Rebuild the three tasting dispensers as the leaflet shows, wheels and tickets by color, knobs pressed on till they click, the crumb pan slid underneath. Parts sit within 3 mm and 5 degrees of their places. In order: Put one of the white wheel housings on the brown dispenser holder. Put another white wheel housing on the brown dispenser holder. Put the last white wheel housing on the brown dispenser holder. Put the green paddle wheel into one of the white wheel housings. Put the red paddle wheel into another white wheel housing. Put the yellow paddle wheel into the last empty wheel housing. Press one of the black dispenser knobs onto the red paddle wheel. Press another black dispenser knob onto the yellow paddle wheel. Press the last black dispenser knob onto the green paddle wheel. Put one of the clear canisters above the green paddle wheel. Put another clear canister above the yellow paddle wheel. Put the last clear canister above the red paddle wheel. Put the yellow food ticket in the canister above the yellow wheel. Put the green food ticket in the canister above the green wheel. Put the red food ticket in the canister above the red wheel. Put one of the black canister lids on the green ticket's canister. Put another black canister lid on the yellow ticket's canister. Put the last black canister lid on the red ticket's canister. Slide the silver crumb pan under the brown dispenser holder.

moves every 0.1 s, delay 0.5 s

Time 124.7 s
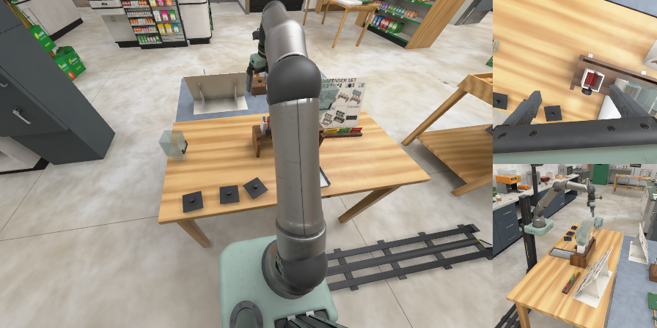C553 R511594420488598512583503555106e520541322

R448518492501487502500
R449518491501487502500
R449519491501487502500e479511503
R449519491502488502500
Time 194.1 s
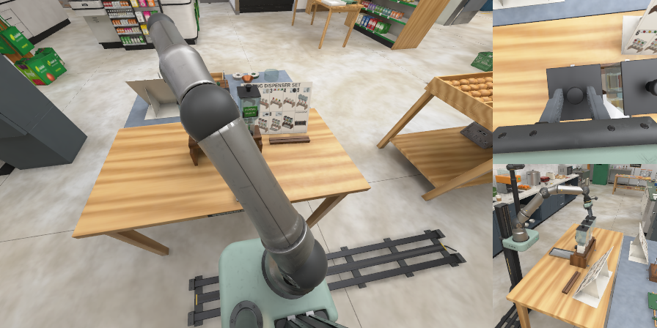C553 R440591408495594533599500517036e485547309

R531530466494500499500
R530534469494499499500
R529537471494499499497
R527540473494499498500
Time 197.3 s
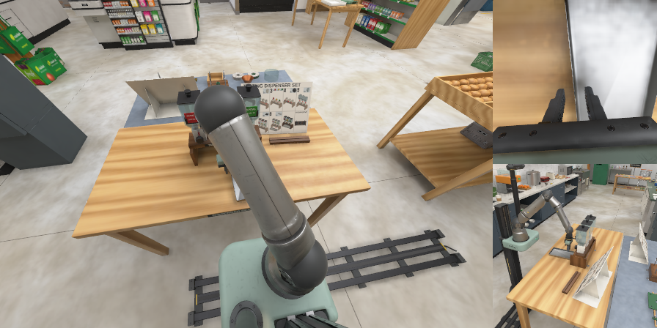C553 R479684372500600500597500523030e488552318

hold
hold
hold
hold
R499500498500497500500
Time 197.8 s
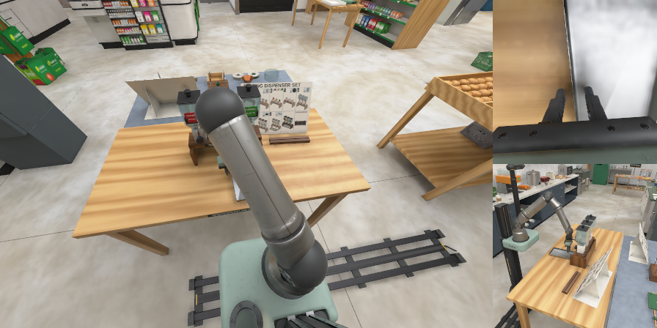C553 R479685372500600500597500523019e487553320

R498500496500493500500
R497500493500487500500
R497500492500483500500
R497500491500481500500
R497500490500481500500
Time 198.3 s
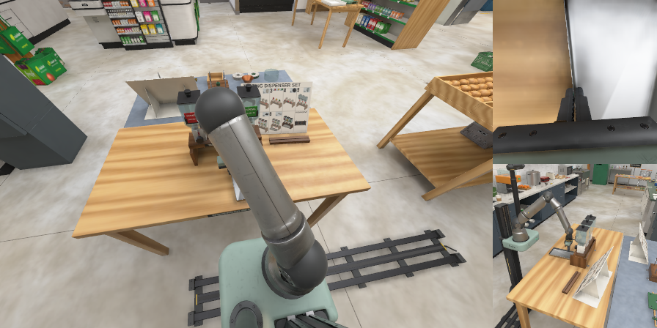C553 R479685372500600500597500523003e487553320

R498500490500481500500
R499500492500481500500
R499500492500480500500
R500500492500480500500
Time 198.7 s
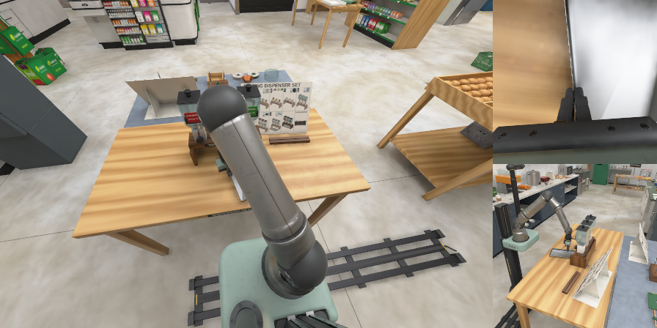C553 R478685369500600500590500543003e488552319

R500500493500481500500
R501500493500481500500
R502500494500481500500
R502500495500481500500
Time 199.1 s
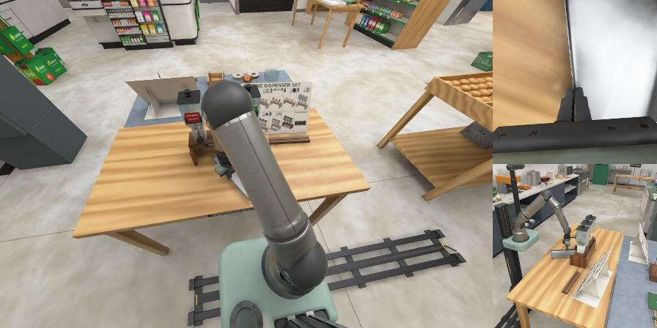C553 R477685365500600500577500564003e491550319

R502500495500481500500
R502500495500480500500
R502500497500480500500
R503500498500481500500
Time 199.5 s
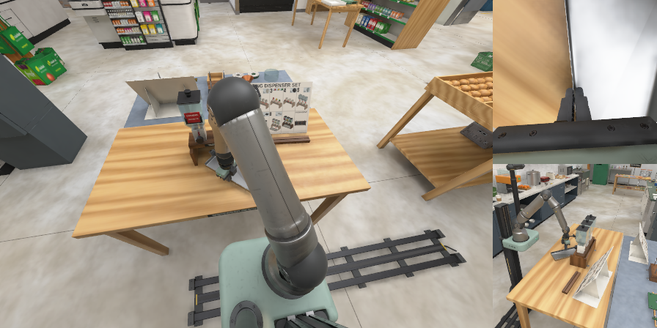C553 R477685362500600500551500586003e494549319

R503500498500481500500
R503500499500482500500
R503500500500485500500e503500502
R502500500500488500500
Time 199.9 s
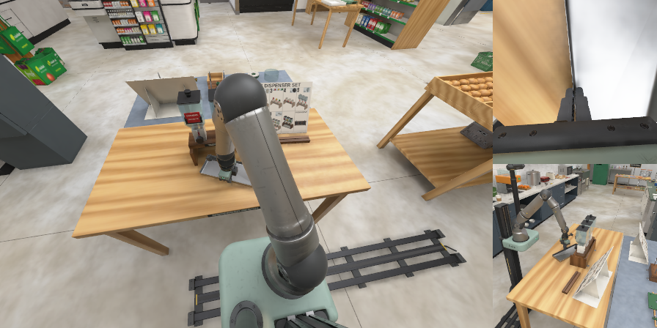C553 R478685360500600500523500597003e497548320

R501500500500491500500
R501500500500494500500
hold
hold
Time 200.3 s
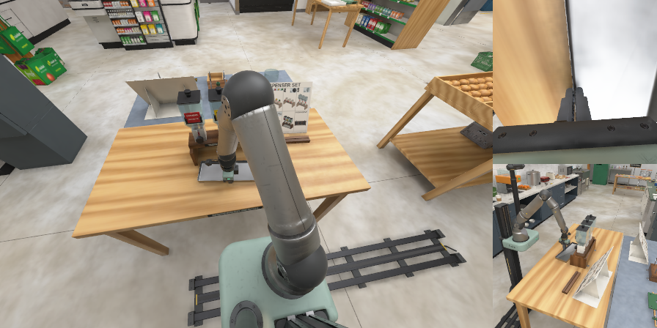C553 R479686359500600500495500600003e501547322

hold
R499500508
R498500517500499500500
R497500524
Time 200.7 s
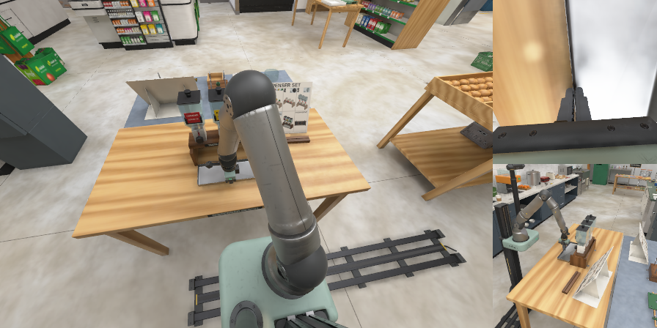C553 R480686359500600500483500599003e502547322

R495500528
R495500530
R495500530
R495500527
R496500522
